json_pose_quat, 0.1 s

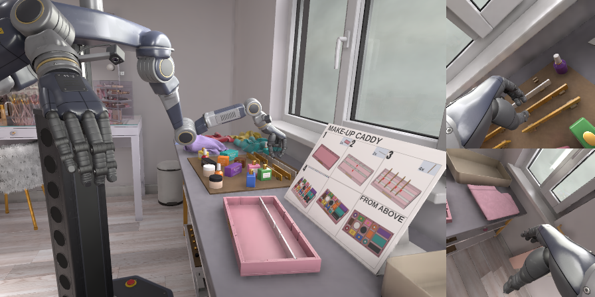R 401 -331 1013, 0 0 -100, 94 -34 0, 96, tips 15 -12 123, 21 106 124, 4 106 125, -13 107 122, -28 104 102. L 435 567 829, 1 0 -100, -74 -67 0, 16, tips 15 -31 124, 23 -62 125, 7 -62 125, -10 -40 66, -21 -39 60. Base. Camera 762 -610 1143, -43 87 -24, 89 45 2
{"right": {"position": [0.401, -0.331, 1.013], "rotation": [0.001, -0.819, -0.574, -0.001], "gripper": 0.096, "thumb": [0.015, -0.012, 0.123], "index": [0.021, 0.106, 0.124], "middle": [0.004, 0.106, 0.125], "ring": [-0.013, 0.107, 0.122], "little": [-0.028, 0.104, 0.102]}, "left": {"position": [0.435, 0.567, 0.829], "rotation": [0.000, -0.913, 0.408, -0.006], "gripper": 0.016, "thumb": [0.015, -0.031, 0.124], "index": [0.023, -0.062, 0.125], "middle": [0.007, -0.062, 0.125], "ring": [-0.010, -0.040, 0.066], "little": [-0.021, -0.039, 0.060]}, "base": [0.000, 0.000, 0.000]}

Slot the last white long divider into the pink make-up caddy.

{"left": {"position": [0.423, 0.622, 0.822], "rotation": [0.002, -0.917, 0.400, -0.004], "little": [-0.021, -0.039, 0.059]}}
